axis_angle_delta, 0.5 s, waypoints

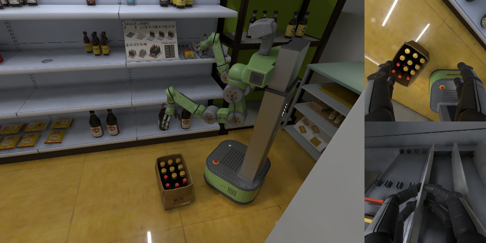R 678 -312 952, 75 -33 -57, -46 -88 -9, 0, tips 19 -10 147, 18 4 142, -18 2 143, -18 -13 146. L 485 288 587, 0 0 -100, -1 -100 0, 126, tips 19 74 147, 18 -74 147, -18 -74 147, -18 74 147. Base. Camera -294 1176 1489, 48 -63 -60, -78 -62 3

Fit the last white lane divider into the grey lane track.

right position: 0.0 -0.1 0.0; rotation: -0.14 0.92 -0.36 0.1; gripper: 2.8; thumb: 0.0 -1.1 0.0; index: 0.0 1.7 0.4; middle: 0.0 1.8 0.5; ring: 0.0 -0.9 0.0
left position: 0.0 0.0 0.0; thumb: 0.0 0.1 0.0; index: 0.0 0.0 0.0; middle: 0.0 0.0 0.0; ring: 0.0 0.0 0.0
base: 0.0 0.0 0.0
